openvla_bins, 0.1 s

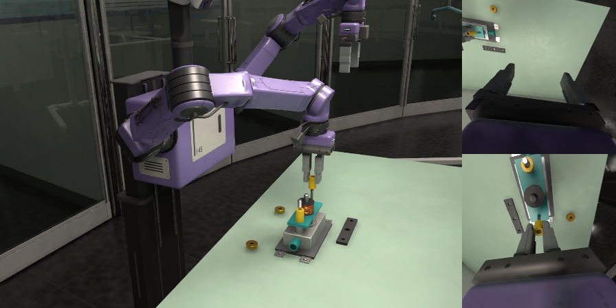R 211 60 1146, 3 94 35, -90 -13 42, 19. L 348 -260 1305, 3 94 35, 47 -32 82, 94. Base. Camera 609, -3 -94 -35

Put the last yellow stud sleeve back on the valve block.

128 130 129 128 128 128 36 128 128 128 128 128 128 255 128 128 128
